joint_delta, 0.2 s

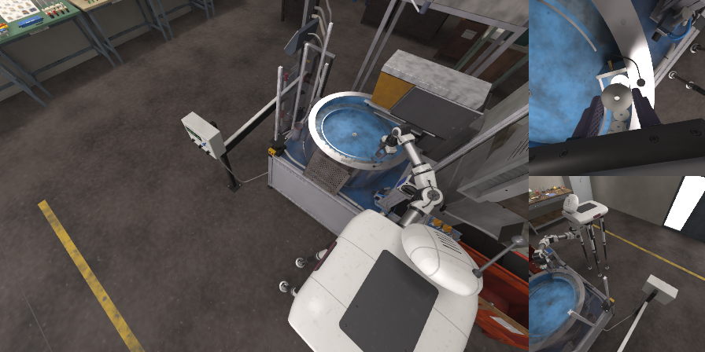R joints 8 108 -86 64 -76 100 -77, 801 272 203, 2 1 -100, -70 -71 -2, 44. Torso joints 660. Base. Camera -214 325 1235, 34 33 -88, 68 -73 -1

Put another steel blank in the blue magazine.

R564527528538524525506490 B500500500
